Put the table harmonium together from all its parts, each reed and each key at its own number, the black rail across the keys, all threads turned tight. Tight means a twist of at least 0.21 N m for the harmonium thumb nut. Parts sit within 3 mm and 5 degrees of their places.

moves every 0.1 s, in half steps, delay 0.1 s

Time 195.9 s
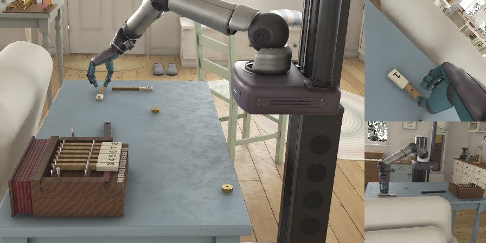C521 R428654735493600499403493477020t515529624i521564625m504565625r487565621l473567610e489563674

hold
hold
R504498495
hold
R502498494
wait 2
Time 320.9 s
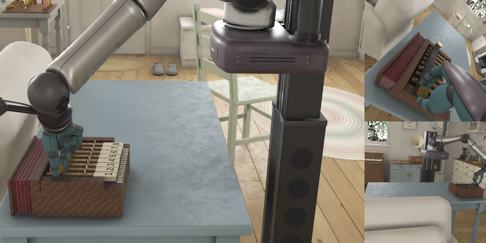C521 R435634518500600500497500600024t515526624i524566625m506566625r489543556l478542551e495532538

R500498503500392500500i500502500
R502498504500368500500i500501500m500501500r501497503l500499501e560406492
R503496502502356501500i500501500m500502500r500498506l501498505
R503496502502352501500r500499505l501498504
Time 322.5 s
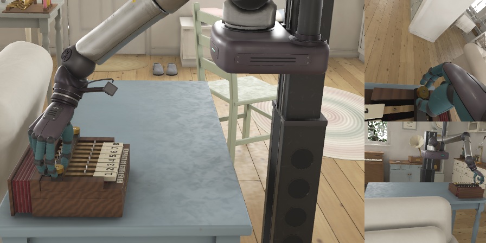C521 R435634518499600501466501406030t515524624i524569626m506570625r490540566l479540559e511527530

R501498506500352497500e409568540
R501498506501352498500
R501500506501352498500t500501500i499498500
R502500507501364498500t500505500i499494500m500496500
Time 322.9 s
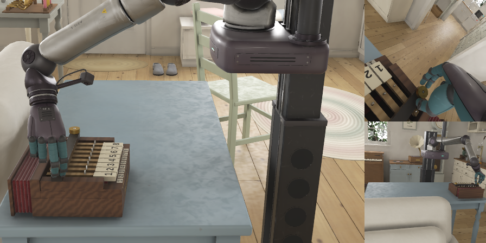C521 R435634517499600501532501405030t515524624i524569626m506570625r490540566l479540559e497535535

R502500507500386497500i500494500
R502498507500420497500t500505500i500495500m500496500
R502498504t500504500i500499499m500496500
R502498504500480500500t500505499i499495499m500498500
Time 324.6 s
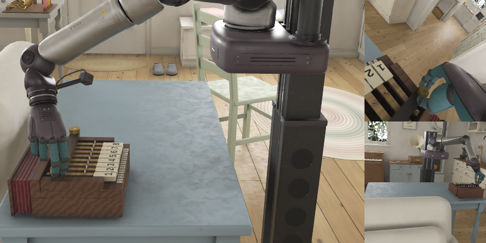C521 R435634518500600500525500403019t515530624i524563626m506564625r490541557l478541552e498534535

R502498504499648502500t501516495m500493497r499502499
R503498505499648502500t501515495i498491497
R503498505499648502500t501515496m501494498e597454475
R503498505502644501500t501515496i498492498
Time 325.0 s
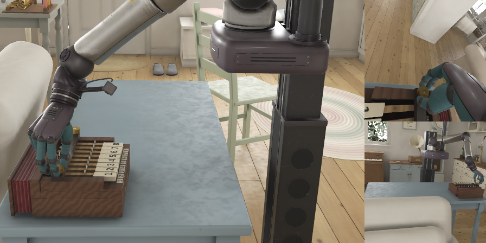C521 R435634518500600500459500409019t516529624i524563626m505564625r490543556l478542551e512526530

R505500507502636501500t500510498i499494499m500496499
R503498505500630503500t501512497i498493498m500495498
R502498504500630503500t501513496
R500496503500634503500t501512497
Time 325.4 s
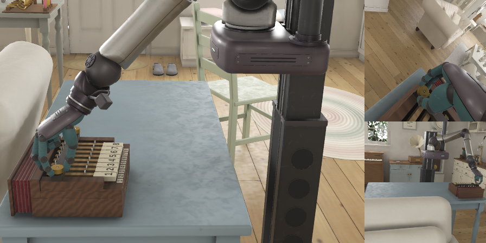C521 R435634518500600500405500469019t515530624i524563626m506565625r490543556l478542551e519516530

R502496504502640501500
R502496504501644498500t502513496m500494498e434528519
R505498504501648498500t502515496
R505498504500648497500t502514496i499493498
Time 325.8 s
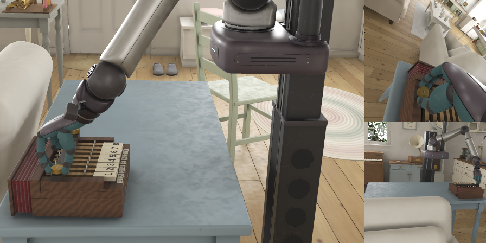C521 R435634518498600499408499539020t515529624i524562626m506564625r490543556l478542551e509512536

R505498504500648497500
R503498502500642497500t501510498i499495499m500496499
R504498501500624497500t500503500i499499500m500499500
R504498501500592497500t500499500i499501500m500501500
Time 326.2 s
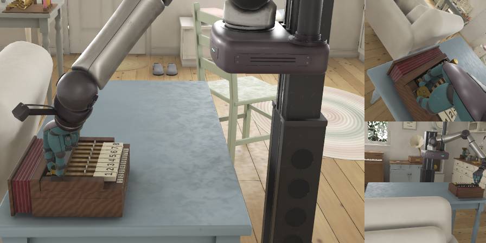C521 R435634518498600500462500592020t515529624i524563626m506564625r490543556l478542551e500524536

R503498502500538497500t500497500i500503500m500503500
R505498504501484498500t500495499i500506499m500505499
R503498502500428500500t500495500i500507499m500505500r500499502l500499501e533446491
R503498502500390500500t500498500i500505499m500502500r500498506l501498505
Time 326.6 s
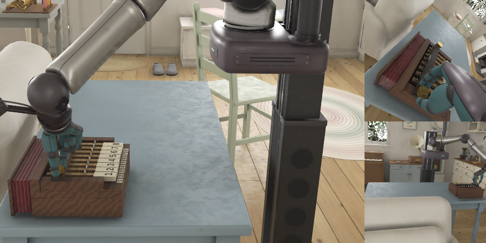C521 R435634518500600500494500600026t515526624i524566626m506567625r490543556l478542551e495532538

R502496504500366500500i500501500r500499504l500498504
R503496502500356500500r501497504l501499506
R503496502502352501500r500499505
R504496501502352501500l501499504
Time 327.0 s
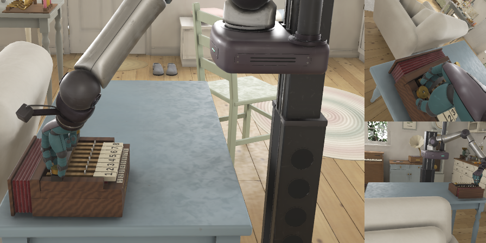C521 R435634518500600500446500584032t515523624i524571625m506570625r490541560l478540555e503519537

R506498502502356501500r500501503l500500502
R507500501501360498500r500500502l500500501
R509500505501366498500r500500501
R509500505502370497500e576566443
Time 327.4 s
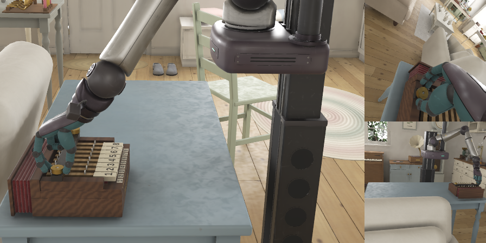C521 R435634518499600500401499515031t515523625i524570625m506570625r490540565l478539560e511511536

R509496505501370498500e551584449
R506492502500364500500e502580471
R500492503499358502500e457570494
R500494503497354500500e423558513
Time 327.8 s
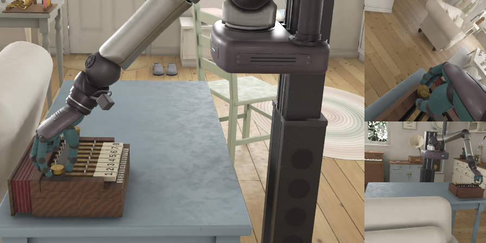C521 R436634518500600501414501449031t515523625i524570625m506570625r490540566l478539560e520521528

R500496503498352499500
R501498506498352499500
R501498506498352499500e400560538
R499498507498352499500
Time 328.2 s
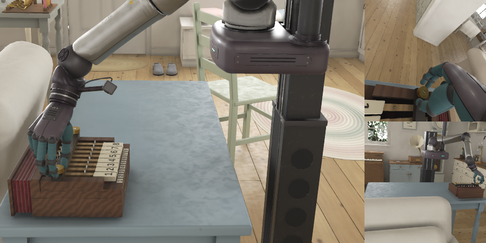C521 R435634517499600501473501404031t515523625i524570625m506570625r490540566l478539560e508529531

R501498506500352500500
R501500506501352498500
R501500506501364498500t500506500i500495500m500495500
R501500506501384498500
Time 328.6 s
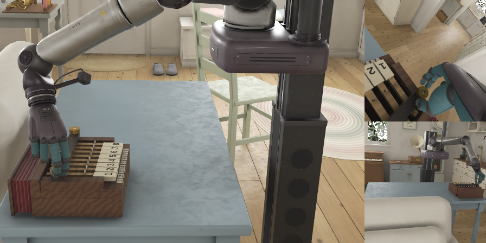C521 R435634517499600500548501412031t515523625i524570625m506570625r490540566l478539560e495538536

R501498506500416497500i500495500m500495500
Ri500499500m500499500
Rt501510497i499496499m500496498r500500499l501500499
R502498501500492500500t501518494i498492497m500492496r500500497l501500497
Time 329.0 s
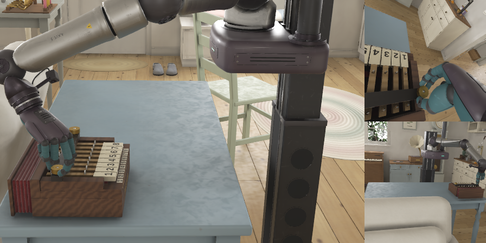C521 R435634518500600500586501449022t515528625i524565625m506566626r490540566l478539560e489546541

R502498501t501515495i499494498m500493497
Rt500515496i499493498m500492497r500500497l501500497
Rt500514496r500500497l501500498
R502496501500512500500l500500498
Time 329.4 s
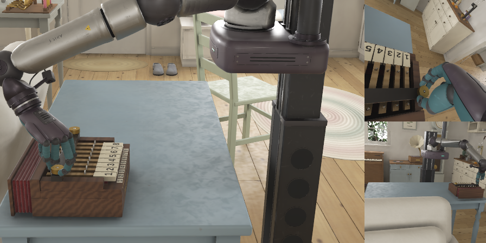C521 R435634518500600501588500452019t516530624i524564625m507565625r490540563l479539557e488547541

R502496501499532502500r500500497l500500498
R502496501499564502500
R502496501499598502500r500501497l500501498e541452471
R502498501499624502500t501516495m499491497l500501498
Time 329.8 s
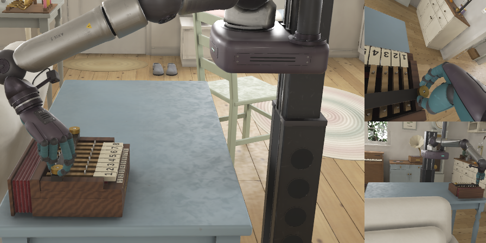C521 R435634518500600500581501441019t515530624i524563625m507565625r490540560l479539554e490545540

R503496502499638502500t501518494i499492498m499490496l500501498
R503496502499644502500t501520493i499491497m499489496r500501498
R503496502500648500500t500521493l500501499e581434462
R502496504500648500500r499501499l500501499
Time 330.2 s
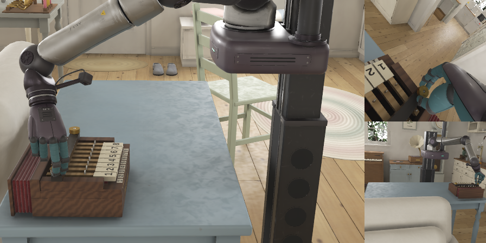C521 R435634518499600500536501407019t516530624i524563625m506565625r490541558l478541552e498535535

R502496504499650502500r499502499e598448463
R502496504499648502500
R502498504499650502500e598456473
R503498505499646502500
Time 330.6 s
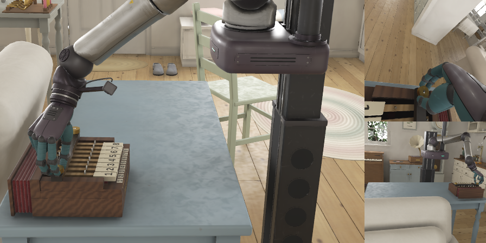C521 R435634518500600500452500412018t515530624i524562624m506564625r490543556l478542551e512526530

R503498505499640502500
R501498506500636503500t501520493i498493498
R500496503500634503500t500514496i499496499m500492497e439424554
R502494504502638501500t501517495i499494499m500491497
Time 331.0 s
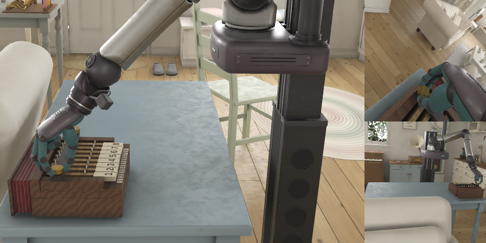C521 R435634518500600499405500468018t515530624i524563625m506565625r490543556l478542551e519517530

R502496504502642501500t501520493i499493498m499490496
R503496505501644498500t501522493i498493498m499490496
R505498504501646498500t501521493
R505496504500648497500t501520493i499494498m500491496
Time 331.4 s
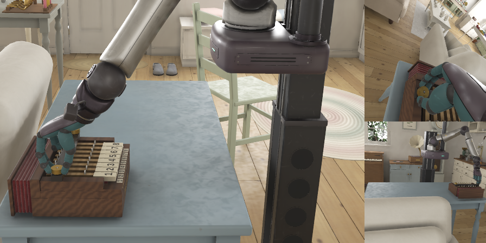C521 R435634517498600499408499539019t515529624i524562625m506564625r490543556l478542551e510512535

R505498504500648497500t501519494e432594505
R505496504500642497500t501513497i499496499m500494498
R505496504500624497500t500504499i499499499m500498499
R505496504500592497500t500499500i499501500m500501500
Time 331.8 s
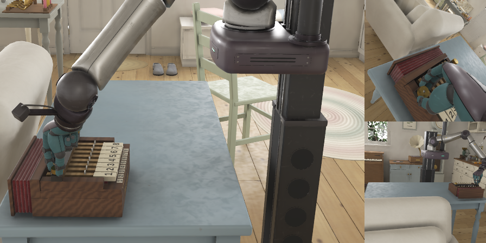C521 R435634517498600500461500592019t515530624i524563625m506565625r490543556l478542551e501524536

R506498502501538498500t500497500i500503500m500503500
R506498502501484498500t500496500i500504500m500504500
R505498504500430500500
R503498502500390500500i500502500
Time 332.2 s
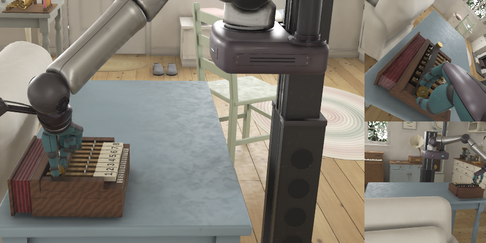C521 R435634518499600500494500600026t515526624i523566625m506568625r490543556l478542551e496532537

R502496504500366500500t500499500r500499502l500499501
R503496502502356501500i500502500r501497503l500500503e561410497
R503496502502352501500r500498506l500499503
R504498501503352500500r500499504l501498506
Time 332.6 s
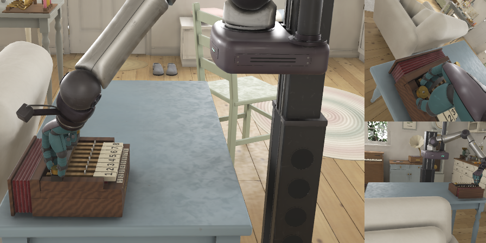C521 R435634518499600500439500579029t515524624i523568625m506569625r490541557l478541552e505519535

R504498501501350498500r500500503
R506500502501352498500r500500502
R509500505501352498500r500500502l500500502e571530456
R511500506501354498500r500500502e561562449
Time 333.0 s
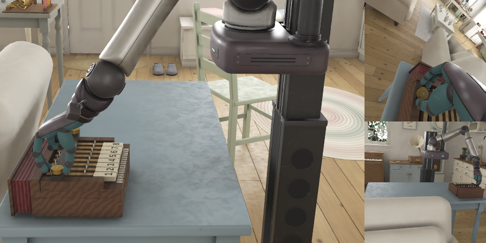C521 R434634518499600500403499523031t515524625i523569625m506569625r490540562l479539558e512511535

R509496505501354498500r500500502e526572462
R505492504500354500500r500500502e480566484
R502494504500352500500e439556505
R502496504498352499500r500500501
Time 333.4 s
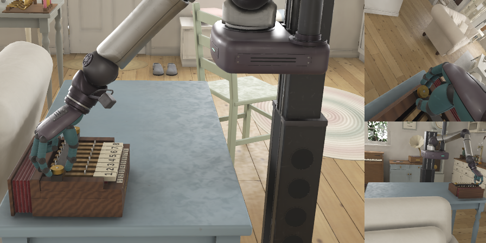C521 R435634518500600501419501442031t515524625i523569625m506569625r490540565l478539559e517520529

R501498506498352499500e405554529
R502498504498352499500
R501498506498350499500
R502498507498350499500
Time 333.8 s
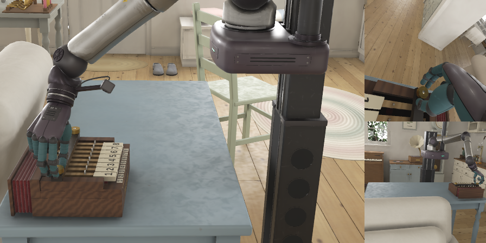C521 R435634517499600501473501404031t515524624i523569625m506569625r490540566l478539559e505527533

R501498508500350497500
R501498508501354498500t500506500i500497501m500495500
R501498506501374498500
R501498506501398498500i500496500m500495500
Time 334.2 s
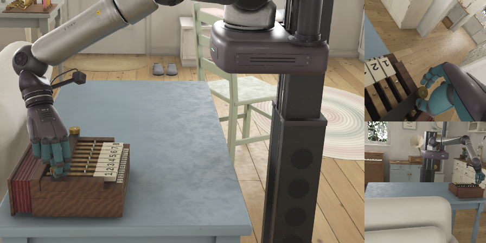C521 R435634517499600500557501418029t515525625i523569625m506569625r490540566l478539559e493537539

R502498504500434497500t500501500i500499500m500499500
Rt500509497i500496498m500496498r500500499l501500499
Rt501517495i499492498m500493497r500500497l501500497
R503498502500496500500t500512497i499495499m500494498
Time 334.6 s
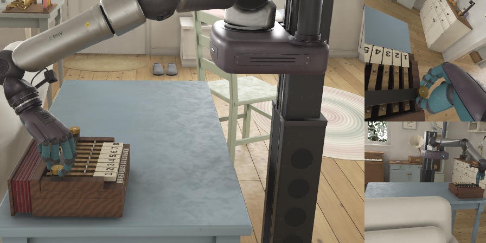C521 R435634518500600500587500450022t516529625i523565625m506565625r490540566l478539559e488545542

Rt500513496i499495499m500493497r500500497
Rt500514496r500500497l501501498
R502498501500504500500t500516495i500493498m500491497l501501498
R502498501500524500500t500517495r500500497l500501498e511494493
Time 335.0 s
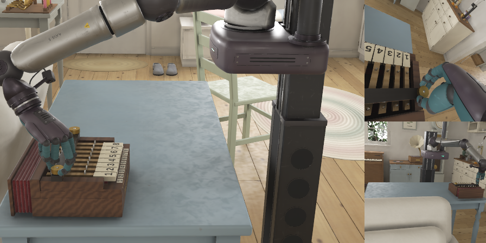C521 R435634518500600500587500452019t516530624i523564625m506565625r490540561l479540555e487545542

R502498501499550502500l500500498
R503498502499588502500r500501497l500500498
R502498501499618502500t500516495l500501498
R503498502499640502500t500515496i499495499
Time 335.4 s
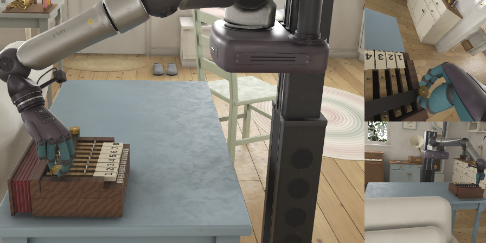C521 R435634518500600500571500430019t515530624i524563625m507565625r490540558l479540553e490542540

R503498502500652500500t501516495r500501499l500501499e573422463
R503498502500656500500t501517494i498494498m499490496l500501499
R503498502500658500500t502523492i498492497m499489495r499501499e595434461
R502498504499658502500t503535485i497485495m498483492r499501499
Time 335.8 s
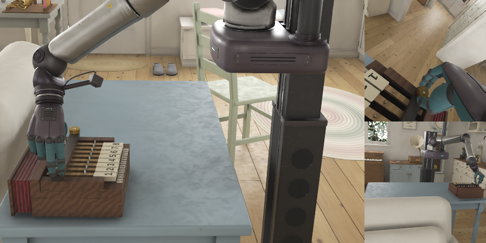C521 R435634518500600500502500400019t515529624i524563625m507564625r490542557l478542551e499531535

R502496504499660502500t504540481i497483494m498481491e608450464
R502496504499660502500m499481491
R501498506499658502500t505540480i498483493m500481491r500501500
R502498507502654501500
